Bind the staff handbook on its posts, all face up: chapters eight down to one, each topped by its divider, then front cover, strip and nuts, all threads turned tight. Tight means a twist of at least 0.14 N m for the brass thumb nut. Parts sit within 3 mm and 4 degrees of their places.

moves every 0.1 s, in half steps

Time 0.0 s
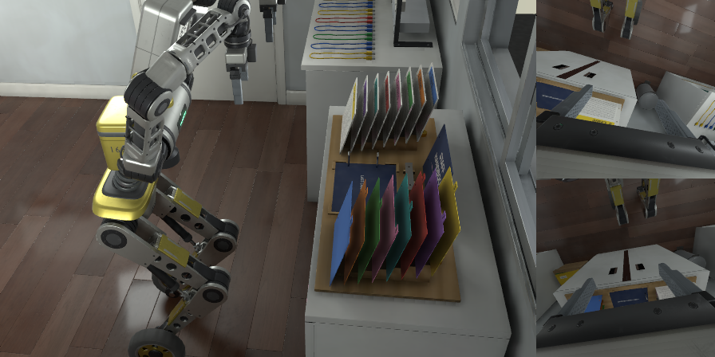C538 R476682572500600500508500600110e429657526 L496675643500600500508500600110e444655679

hold
R500498500 L500498500
R500490500e500490500 L500490500e500490500
R500478500e500478500 L500480500e500478500
R500470500e500468500 L500470500e499468503
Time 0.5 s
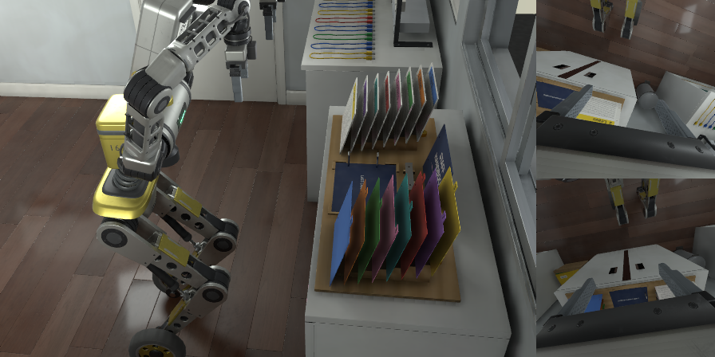C538 R476680572500600500508500600110e429654526 L496673643500600500508500600110e444652679

R500462500e500462500 L500460500e500462500
R500454500e501458502 L500452500e503460497
R500450500e502458504 L500450500e497456488
R500454500e501460502 L500456500e497458493
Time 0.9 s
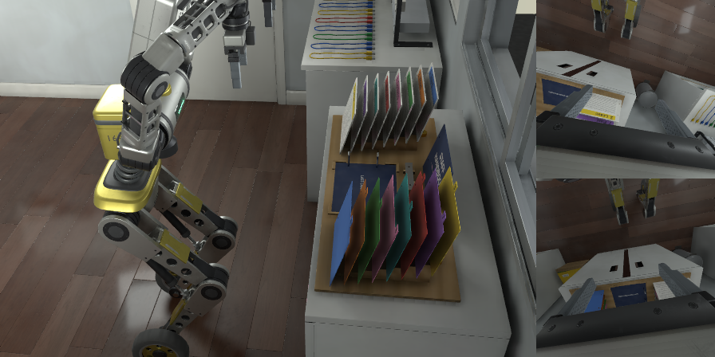C538 R476669572500600500508500600110e429645527 L496662643500600500508500600110e444643678

R500460500e500460500 L500460500e500460500
R500462500e500460500 L500462500e501460502
R500460500e500460500 L500460500e499458498
R500458500e500460500 L500458500e496458495
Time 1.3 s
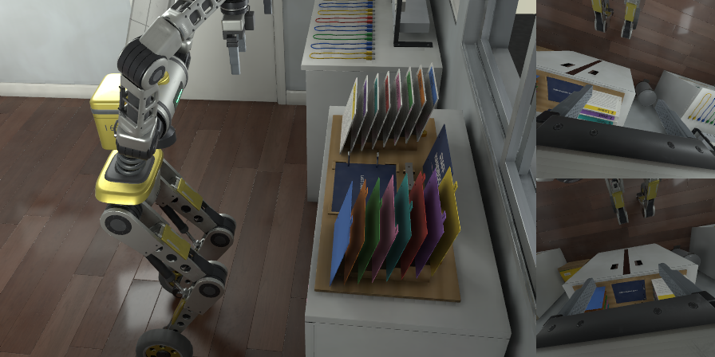C538 R476660572500600500508500600110e429636527 L496653643500600500508500600110e443634677

R500460500e500460500 L500460500e500460500
R500462500e500460500 L500462500e501460502
R500462500e499460498 L500462500e502462504
R500460500e500460500 L500460500e501460502
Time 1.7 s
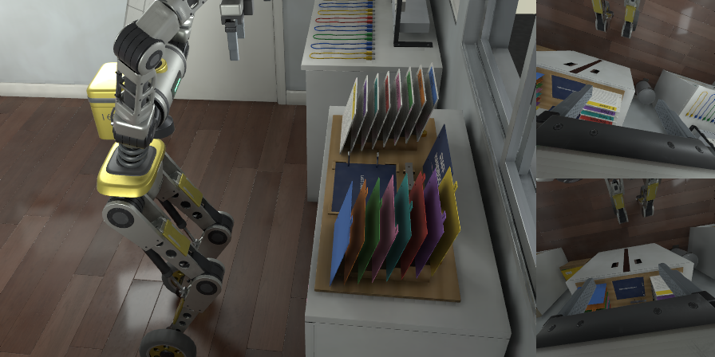C538 R476651572500600500508500600110e429627527 L496644643500600500508500600110e443625677

R500460500e500460500 L500460500e499460498
R500462500e500460500 L500462500e502462504
R500460500e500460500 L500460500e500460500
R500460500e500460500 L500460500e500460500
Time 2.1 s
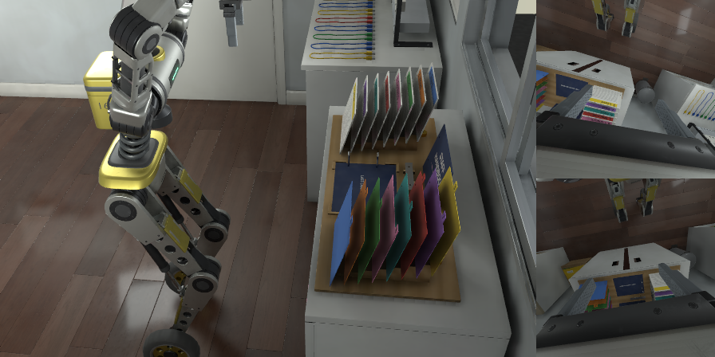C538 R476642572500600500508500600110e429618527 L496635643500600500508500600110e443616678

R500460500e500460500 L499460498e500460500
R500462500e500460500 L500462500e501462502
R500462500e500460500 L500462500e501462502
R500462500e500460500 L500462500e501460502
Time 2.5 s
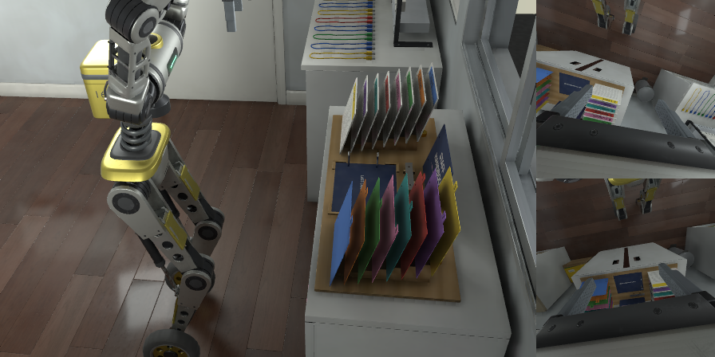C538 R476633572500600500508500600110e429609527 L495626643500600500508500600110e444607678

R500464500e499460498 L500464500e502462505
R500472500e499462494 L500472500e500462509
R500482500e500474496 L501482502e499474507
R500492500e499490498 Le499490503
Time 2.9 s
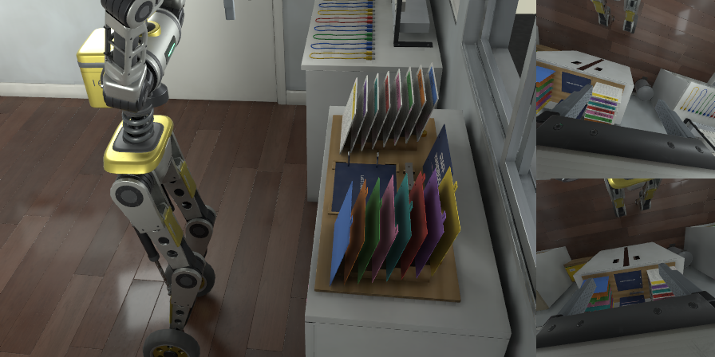C538 R476627572500600500508500600110e429602526 L495620643500600500508500600110e443600679

hold
hold
hold
hold
B507500493
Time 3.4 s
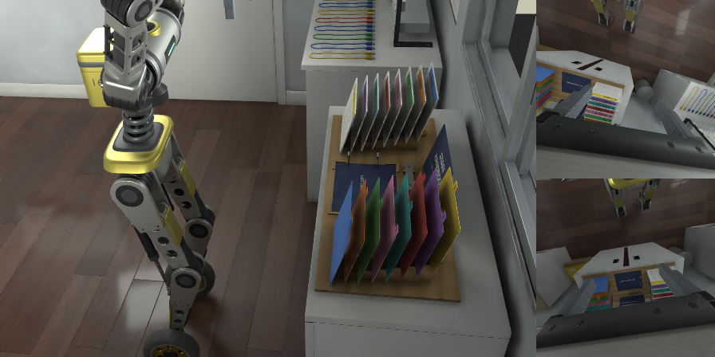C538 R476627572500600500508500600110e429602526 L495620643500600500508500600110e443600679

B519500481
R505502498 L507500497 B533499467
B545498455
L507502495 B553497446
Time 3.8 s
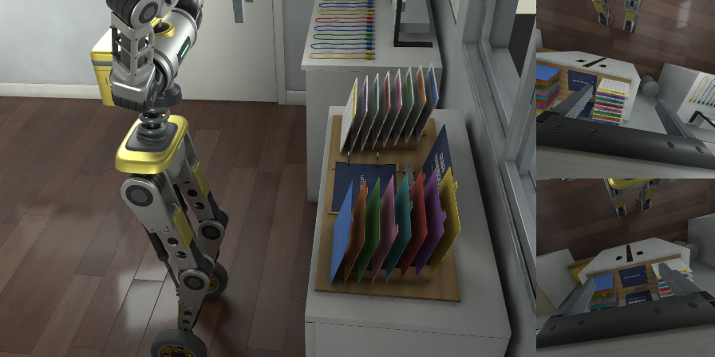C538 R485627563500600500517500599110e434602522 L511620632500600500517500599110e463600673

B557497442
B558497441
B555497445
B547498452
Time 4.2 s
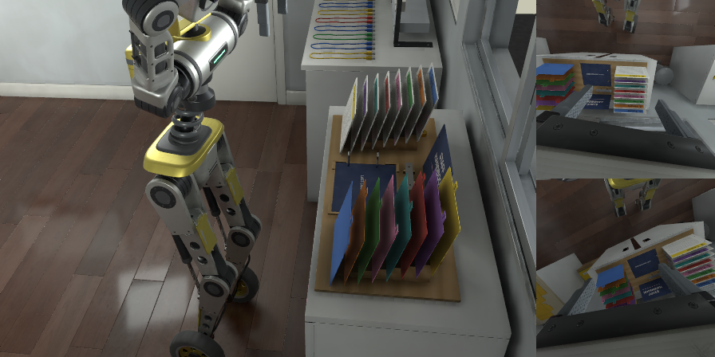C538 R501627544500600500534500594110e443602513 L539620607500600500534500594110e498600656

B536499462
B523499475
B510499489
L495498504 B501500491
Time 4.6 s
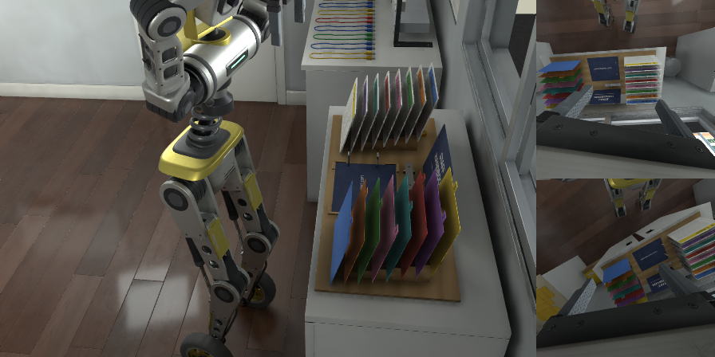C538 R507627534500600500542500591110e446602509 L550620594500600500542500591110e513600646

B498500480
B499500463
B500500449
R500500496 B501500439
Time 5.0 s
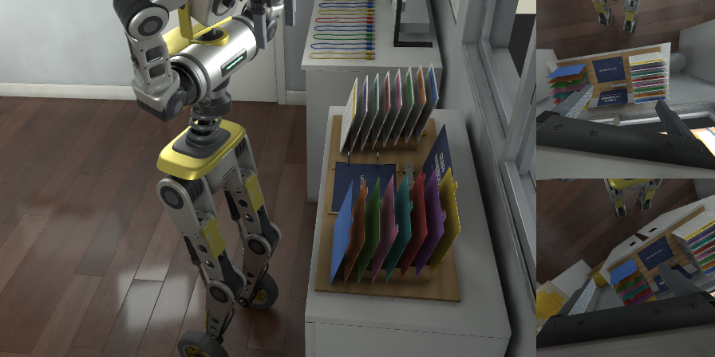C538 R499627529500600500551500586110e436602510 L548620585500600500551500586110e517600640

L499500498 B501500434
B501500434
B500500438
B500500447
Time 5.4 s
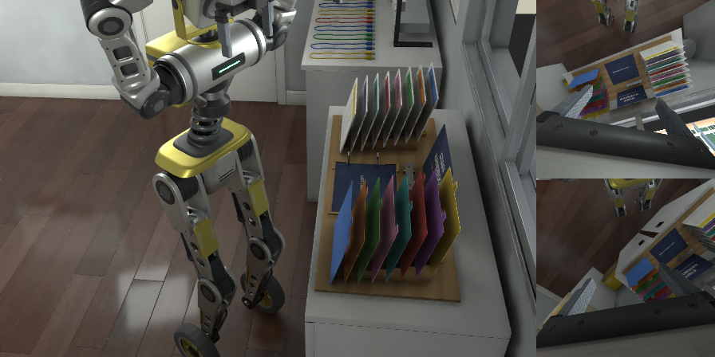C538 R484627520500600500567500574110e419602514 L543620564500600500567500574110e525600625

B500501459
B500501474
L502500504 B500500489
R503500501 L502500504
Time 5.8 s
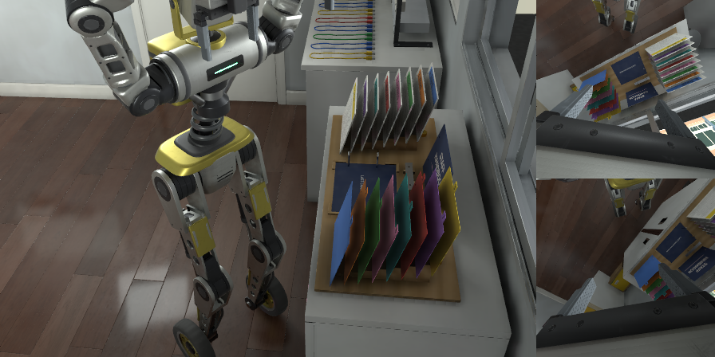C538 R477627518500600500574500568110e412602517 L540620556500600500574500568110e527600618

hold
hold
hold
hold
hold
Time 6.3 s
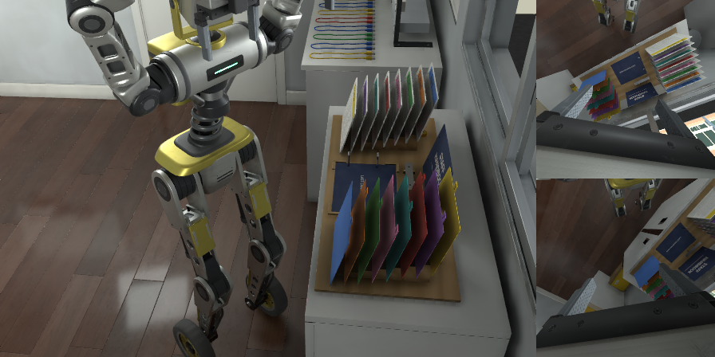C538 R478627518500600500574500568110e412602517 L540620557500600500573500568110e527600619

L504504500499496503500
L513512501499488507500e521508504
L524522500499482512500e535516504
L531530501498474516500e545524508
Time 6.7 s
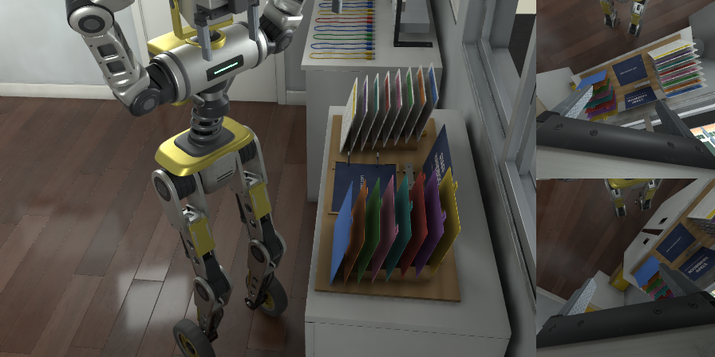C538 R478627518500600500574500568110e412602517 L544624557494600499566505575110e531602619

L538536503498466521500e556532513
L544544505500458524500e564540516
L550554509501452528500e570550519
L556562513502446530500e573560527
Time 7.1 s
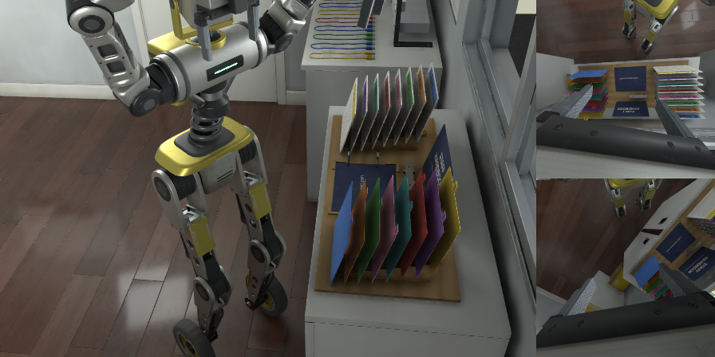C538 R478627518500600500574500568110e412602517 L554634558475597493534515593110e545610623

L557566516506438533500e571568532
L558572522509434535500e567576538
L559576529514430536500e561582543
L557580536517428538500e550586550
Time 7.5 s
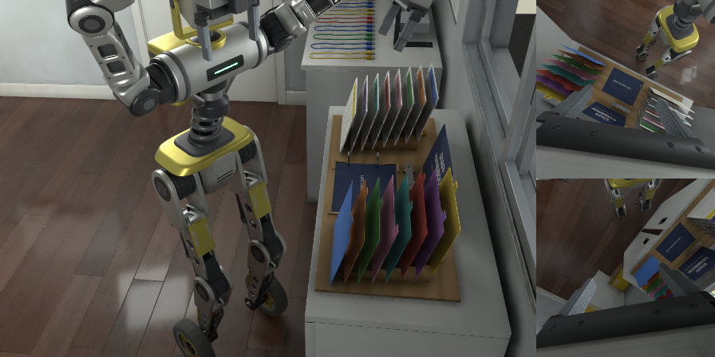C538 R478627518500600500574500568110e412602517 L567651564456588483480509598110e560627631

L554580542520426539500e540586557
L549578546523426538500e528584560
L545576552524428535500e515578563
L541572554525430533500e504572564
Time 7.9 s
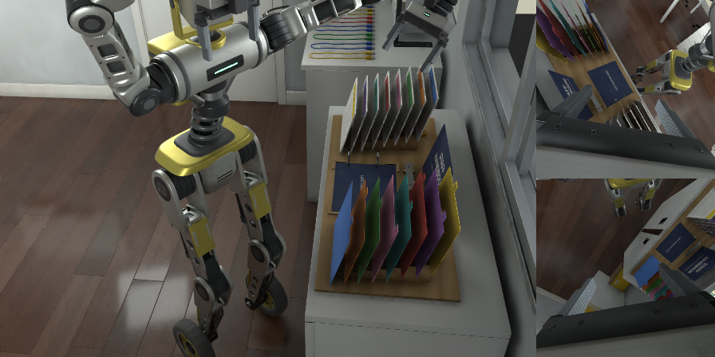C538 R478627518500600500574500568110e412602517 L577666573446579471436485576110e566646645

L536564556525434533500e496562561
L529558555524440531500e490554557
L523550551522448525500e489546549
L518540547519456522500
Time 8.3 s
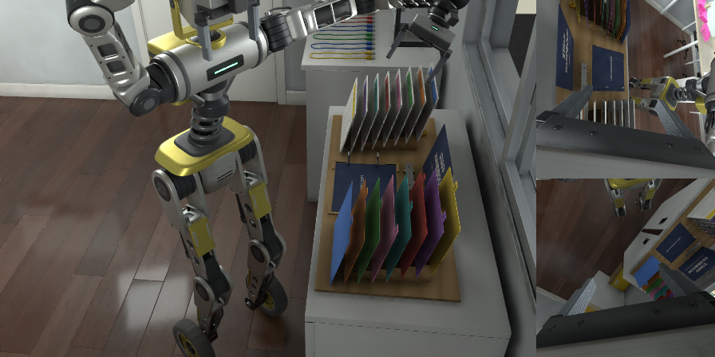C538 R478627518500600500574500568110e412601517 L584680586445572458416455531110e565658657

L515532539516464517500
L510524528512474512500
L505514517508484508500
L501506508
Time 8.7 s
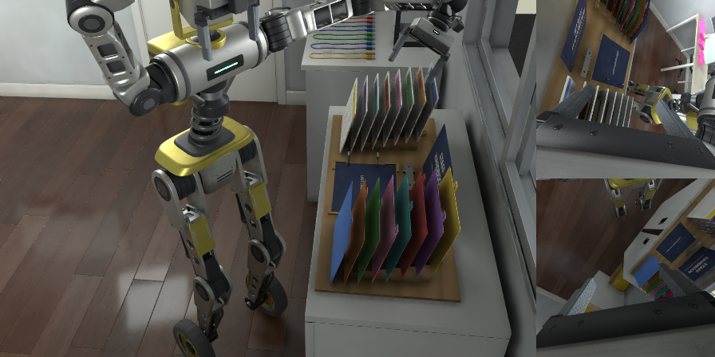C538 R478627518500600500574500568110e412601517 L586685592447571454417446512110e562662663

hold
L500500500500500500500
hold
R500500500500500500460 L500500500500500500460
R504502498497496497460 L502502510497500499460
R508504494493490494460e501510482 L504508529493498494460
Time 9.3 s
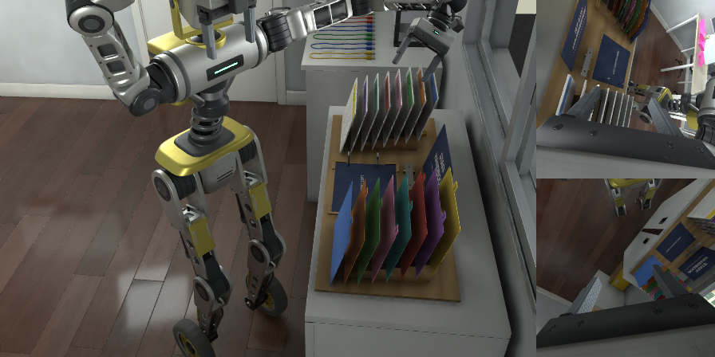C538 R478627518500600500573500568090e412601517 L586685592447571454417446512084e561662664

R514506492490482491460e501520469 L507514550486494489460
R517510488485474487465e499520468 L509518570480492485460
R521510488482472484500e492514477 L510520581477492484485
R521508488482472484500 L510520583477492482500
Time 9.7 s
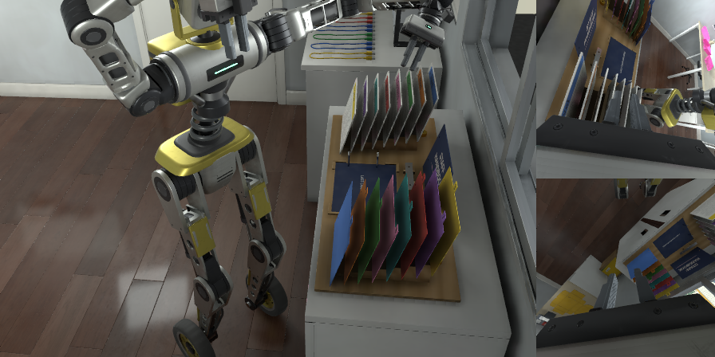C538 R482629515511599489560502580031e411605511 L588689607458569441411457514016e552669677

R522510486482472484500 L512522582477492482500
R522510486482470484500 L512520582477492484500
R523508488481470487500 L508516568481492487500
R523508488481472487500e492518477 L507512550487494490500
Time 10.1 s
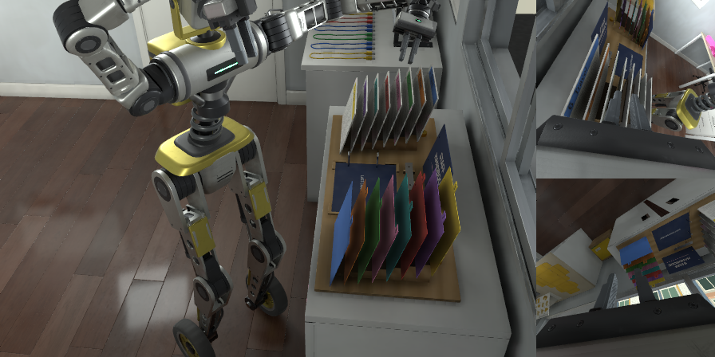C538 R486631512524595481543507590031e408608507 L590693623469563429406470514016e540675687

R523510488482472484500e492524471 L506508528493498494500
R523510488482472484500
R521508488482472484500
R522508490483470486500 L498500501
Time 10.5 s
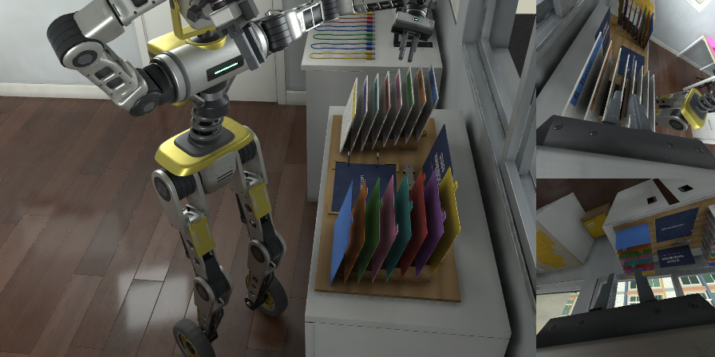C538 R492633510542587474522518596031e406613502 L591694628473560425404474514016e538676688

R522508490483470486500
R522508490482472484500
R522508490482472484500
R522506490483472486500
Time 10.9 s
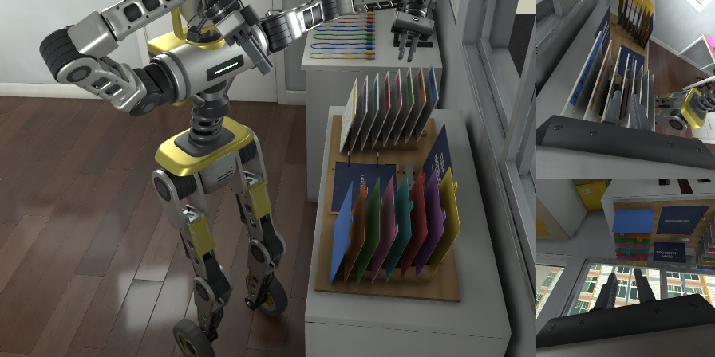C538 R497635507558577474503530595031e403618497 L591694628473560425404474514016e538676688

R523506492483472486500
R521508493482470484500e482526484
R520508491482470484500
R520508491483472486500
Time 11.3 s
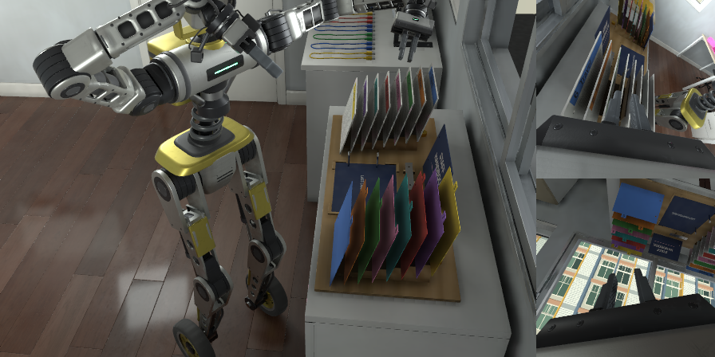C538 R502636506572566478486544589031e399624493 L591694628473561425404474514016e538676688

R517506495485476487500
R514504496489482490500
R507502497493490494500 L500500500
R503500501497496497500
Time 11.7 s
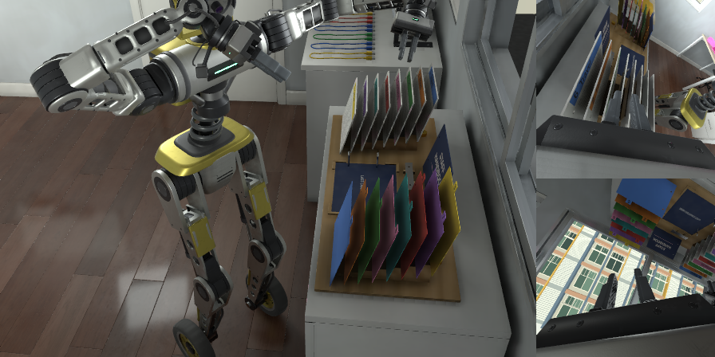C538 R505637504579559483478553582031e397629490 L591694628473561425404474514016e538676688

hold
hold
R502502499500500500500 L500504500
R510508507496496495500 L494522501
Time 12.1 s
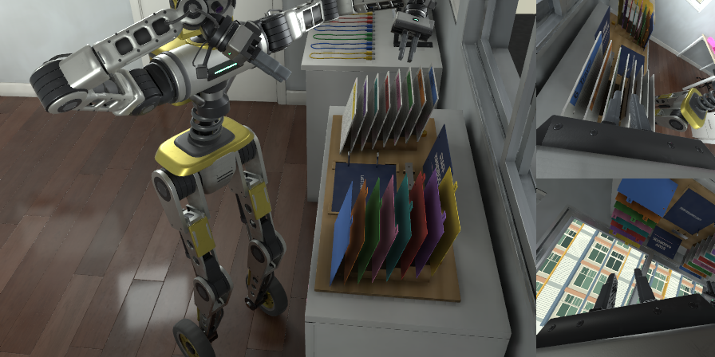C538 R505637505579558483478554581031e397629490 L591694628473561425404474514016e538676688

R520514515491492491500 L487544501500498500500
R530520524488486483500 L486556502
R540526531484482479500 L486558502
R541530532481482478500e514508492 L486550504
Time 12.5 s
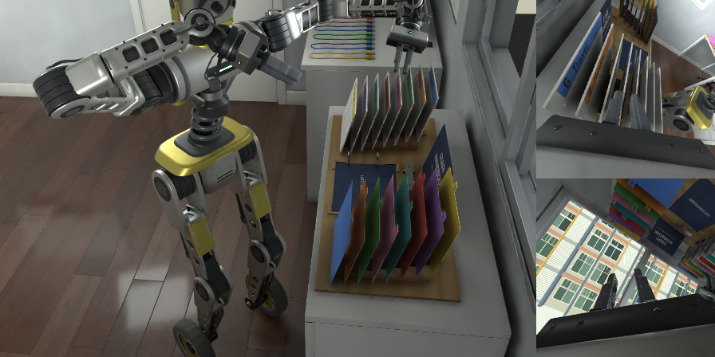C538 R511642509587547487477564574031e399631488 L588706629473560425404474513016e534678690

R541530534481482478500 L490540502500500500484
R540528537481480478500 L495522502
R541530534481480478500 L498502501
R541528534481480478500 L503480497
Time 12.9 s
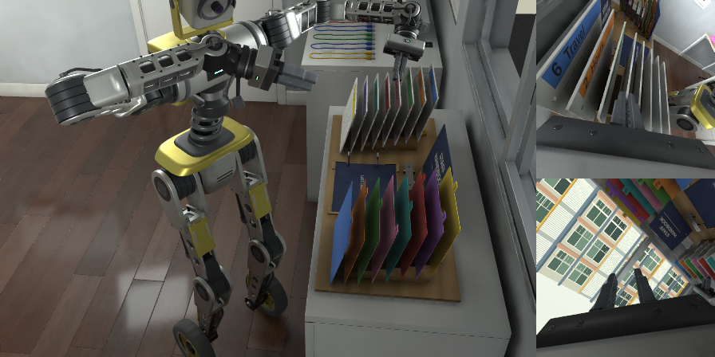C538 R519648516594532493479576562031e405635485 L587711629473560425404474513003e532678691

R540528537481480478500 L509454490
R538528536481482476500 L512430482e521496488
R538530536481482476500 L513416470
R536534537480486478500 L514414452
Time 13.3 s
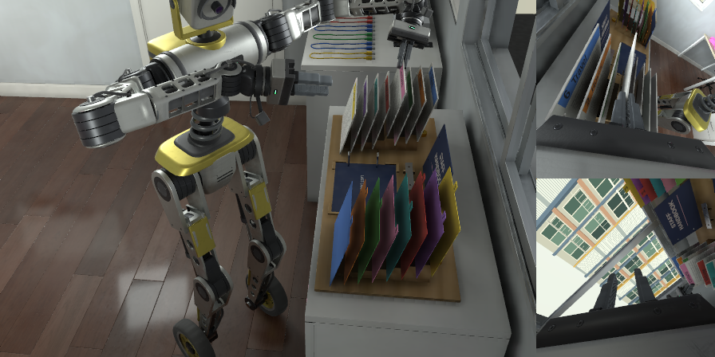C538 R529655526599513506486588546031e417646480 L589697625473561425404474513003e537677689

R533540536480490478500 L511422436
R529546535481494476500 L510426428
R526552534479500477500e562578501 L509428426
R521560537479506477500 L505436428499500503500
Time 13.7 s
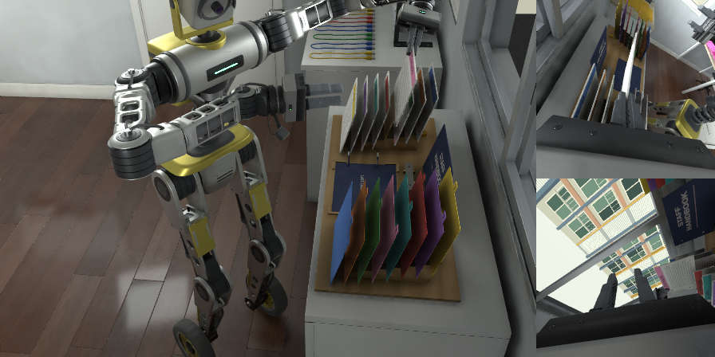C538 R536666533600498509499595531031e430663478 L591680610473561425404474513003e546672682

R518566540480510478500 L502448431501500506500
R517570538480514478500 L497472434503502516500
R514576537480518478500e560594537 L490498437502502525500
R513578538479520477500e555590546 L485516441505504531500
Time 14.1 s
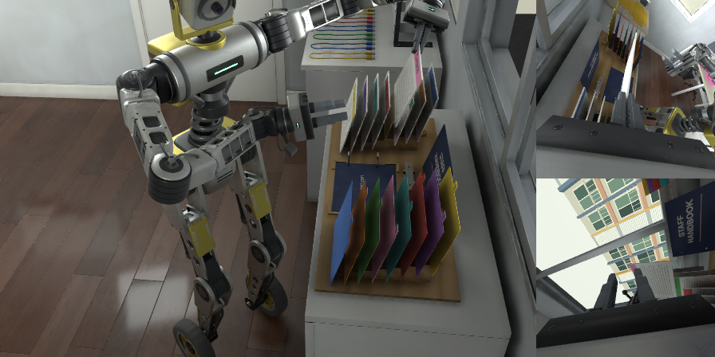C538 R540682542598483500517597515031e444683484 L590674595465559427408462514003e555667674

R511576541479518477500e549586553 L482524445506504534500
R511574539481518478500e543580558 L481526443506504534500
R510570537482518479500e537570560 L483526442506502534500
R507556532484514483500e529552551 L481524443506502534500
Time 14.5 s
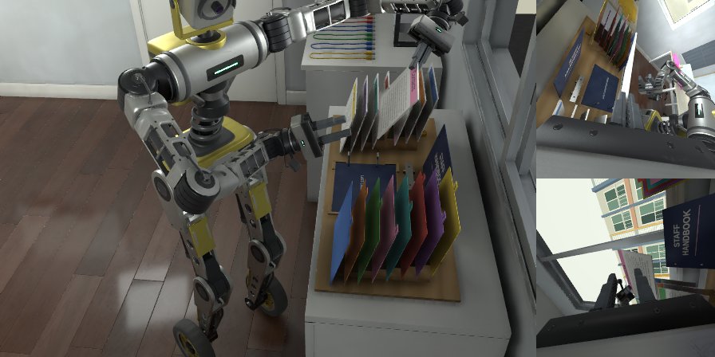C538 R543698551593465490535594496031e454701496 L586679582448551431422439513003e561664665

R505540522489508490500e518534536 L481524443505504535500
R502520510496504495500e508516518 L483524442505504535500
R499506503499502498500 L483524442506504534500
L483522442506504534500
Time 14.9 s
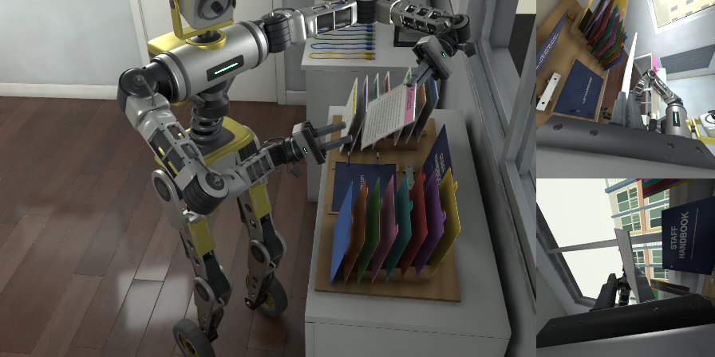C538 R543704554591459488540591490031e457706502 L582685569434538435442420512003e567665654

L483520446506504533500e518504446
L488518457505502526500
L492510471504500518500
L495506485
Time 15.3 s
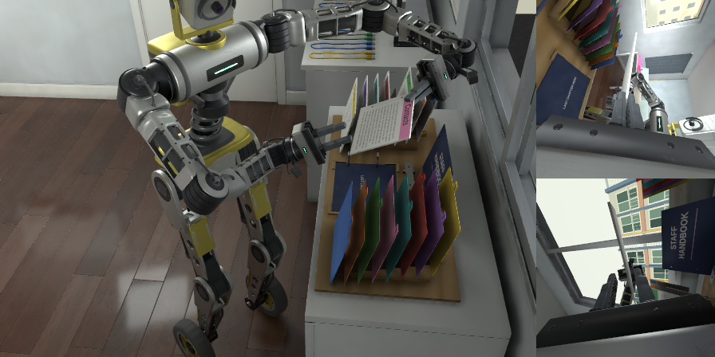C538 R543704554591460488539591490031e457706501 L579688559426526438460409510003e570666644

L500500496501500502500
L500500500
hold
R504498500 L498500501498500501500
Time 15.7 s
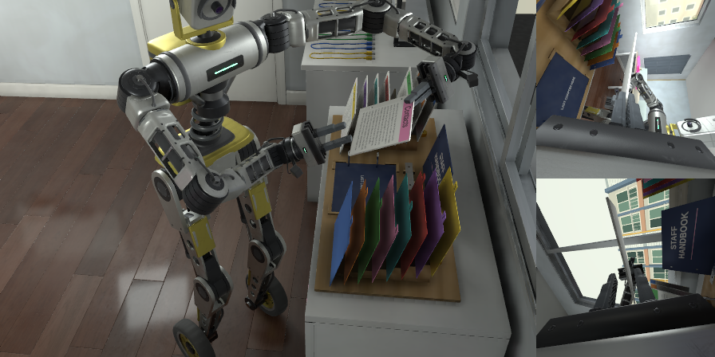C538 R543704554591460488539591490031e457706501 L579689558426526438460409509003e570666643

R521492497
R537484495
R541480495
R538482496
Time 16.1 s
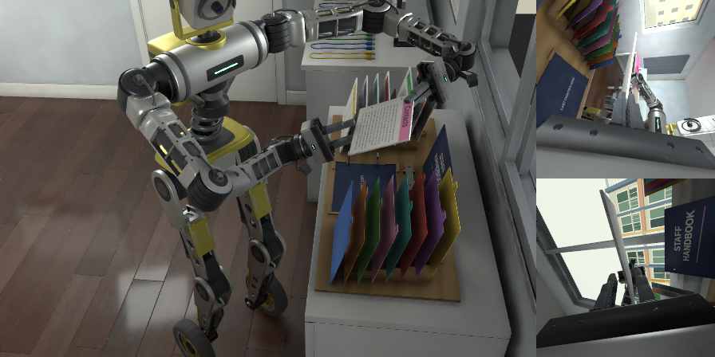C538 R549701553591459488540591490031e460704503 L579689558426525438461409510003e570666644

R523490497
hold
R500500500
R500500500500500500470
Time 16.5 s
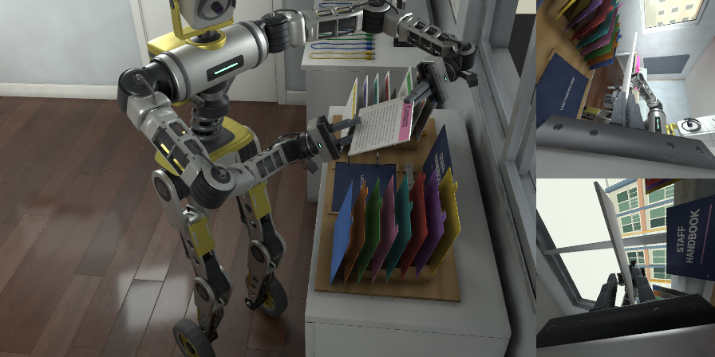C538 R553700552591460488539591490031e461703503 L579689558426525438461409510003e570666644

hold
hold
hold
L500500500500500500514
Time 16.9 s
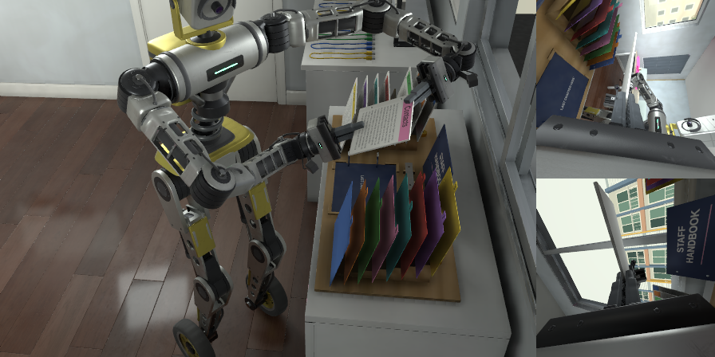C538 R553700552591459488540591490003e461703503 L579689559426525438461409510003e570666644

hold
hold
hold
R496500502 L503498501
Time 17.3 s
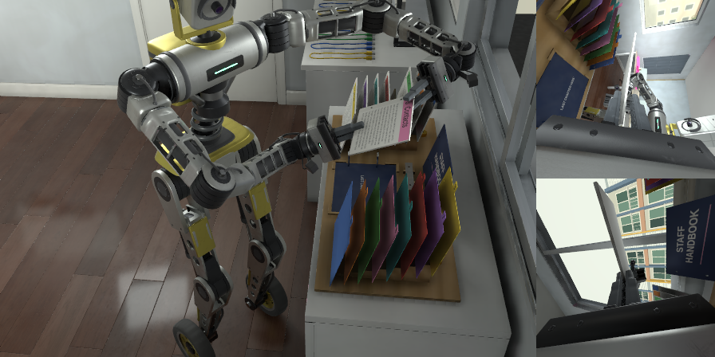C538 R553700552591460488539591490003e461703503 L579689559426525438461409510017e570666644

R486512504499498503500 L515494513
R476528504501498506500e488504492 L525490526501502497500
R474546505501498517500e484504489 L527488541501502493500
R477562503500496530500 L517488549502504486500
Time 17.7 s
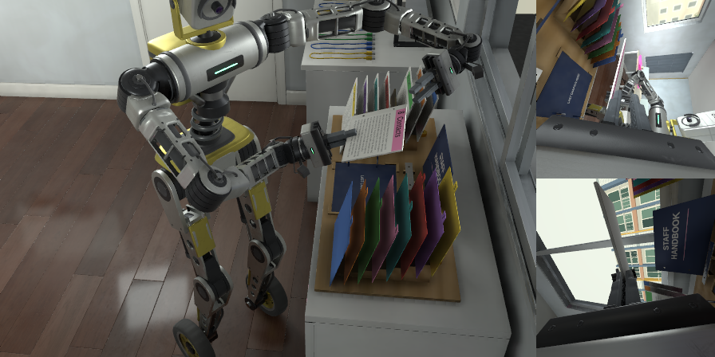C538 R548708553595469489530595491003e458704502 L584686565426529439457410509017e570665644

R477568503501494532500 L497492554504506479500
R477568503501494532500 L480496553505508472500
R478568505499494533500e485496485 L473498553506508469500
R479566503501494532500e490492487 L473498553506508469500
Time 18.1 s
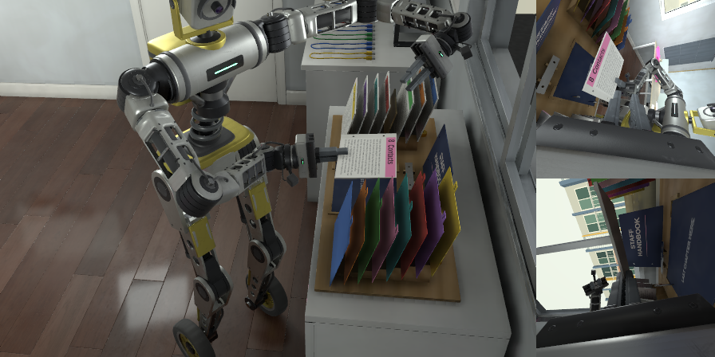C538 R543723554600495494505600493003e454705498 L580686577431547444439421509017e566663655

R484552503501494526500 L475498553506508469500
R489534500499496518500 L475498553506510469500
R494516501 L474496551506510469500
R498504501501500502500 L475496548507508471500
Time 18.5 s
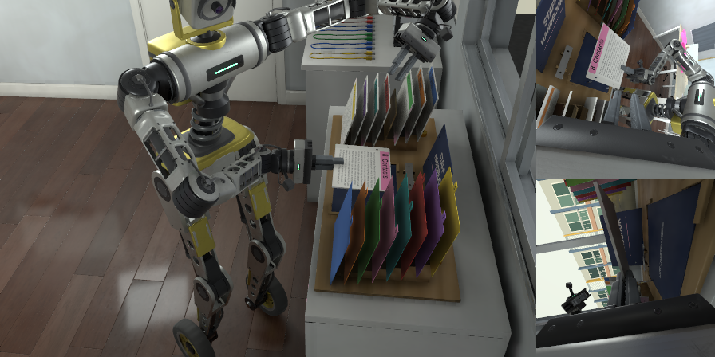C538 R541730555600506497494600493003e452704497 L575685589441565451422438510017e560664667

R500500500 L482498539506506478500
L490498526502504486500
L495498513501502493500
L497500503
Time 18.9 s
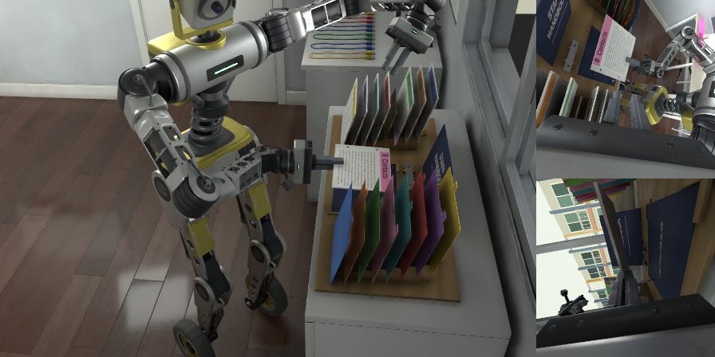C538 R541730555600506496493600493003e452704497 L572685594447571454417446511017e556666672

hold
hold
R505508511 L498502477497500499500
R510516522 L496506451494500496500
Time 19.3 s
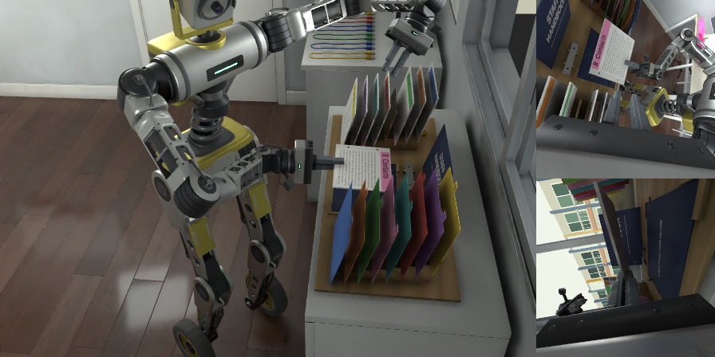C538 R541731556600506496494600493003e452705497 L572685590448571453416446512017e557666671

R508518518 L496510425490498493500
R504518509 L494514407490496491500
R501516506 L492514398490494491500
R499516503 L494514398488494492500e525478452
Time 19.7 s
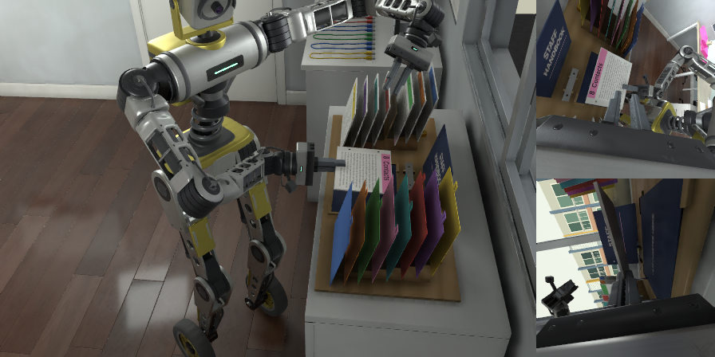C538 R542735558600506496494600493003e454708501 L571688570453570446413452513017e562663663

R500514500 L494514398487494490500e524480450
R499512498 L494512398487494490500
R500508500 L492512397488496492500
L494512398487494490500
